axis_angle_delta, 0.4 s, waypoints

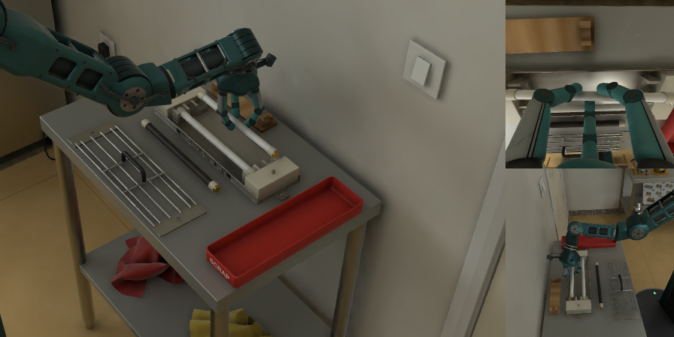R 601 -156 66, -1 -3 -100, -74 -67 3, 24, tips 0 -23 154, 19 11 153, -15 8 158. Base. Camera -585 -931 1228, 63 38 -68, 55 -83 4

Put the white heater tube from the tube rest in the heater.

position: 0.1 0.6 -1.3; rotation: -0.94 0.33 0.09 0.5; gripper: 1.0; thumb: 0.0 0.2 -0.1; index: -0.1 -0.1 0.0; middle: 1.1 -0.6 -0.5
base: 0.0 0.0 0.0
